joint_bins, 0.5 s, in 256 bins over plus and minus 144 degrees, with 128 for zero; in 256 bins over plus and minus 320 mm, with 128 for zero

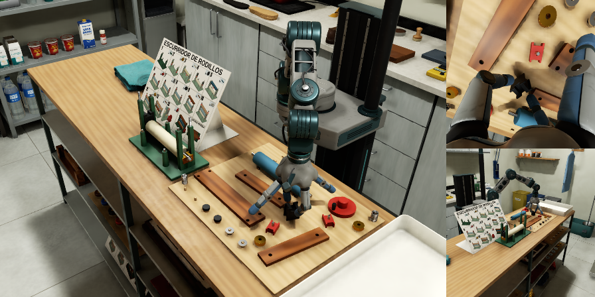R joints -13 -35 33 89 0 59 153, 514 358 60, 0 -1 -100, -26 -97 1, 42, tips 0 -31 158, 124 0 138, 0 30 157, -124 0 138. Torso joints 590. Base. Camera 1209 986 875, -48 -67 -56, -81 59 0

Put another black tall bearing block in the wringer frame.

128 128 128 128 128 128 128 36 128 133 128 128 128 128 128 124 128 128 128 128 128 128 128 128
